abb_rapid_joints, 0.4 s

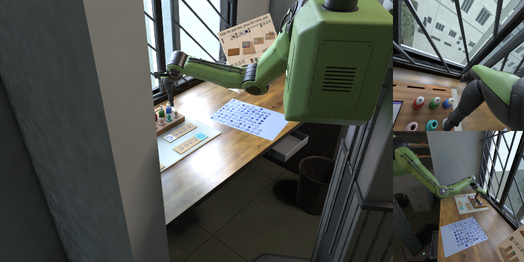R joints 19 33 80 -77 57, 542 -490 861, 4 -3 -100, 47 -88 4, 71, tips 15 -12 123, 15 104 124, 6 44 76, -10 40 66. Torso joints 740. Base. Camera 215 737 1552, 14 -81 -57, -99 -16 -2
MoveAbsJ [19.0,33.4,79.8,-76.9,57.3], vmax, fine, tool0;
g_MoveTo 71.1;
Set_thumb [15.0,-12.2,123.0];
Set_index [15.4,103.7,124.4];
Set_middle [6.1,44.2,75.8];
Set_ring [-9.8,40.1,65.8];
Set_torso [739.6];
Set_base [0.0,0.0,0.0];

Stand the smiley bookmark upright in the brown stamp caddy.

MoveAbsJ [11.9,33.7,90.9,-81.0,56.4], vmax, fine, tool0;
g_MoveTo 50.5;
Set_thumb [15.1,2.8,124.6];
Set_index [15.3,89.8,125.3];
Set_middle [6.1,44.1,74.2];
Set_ring [-9.8,40.0,65.9];
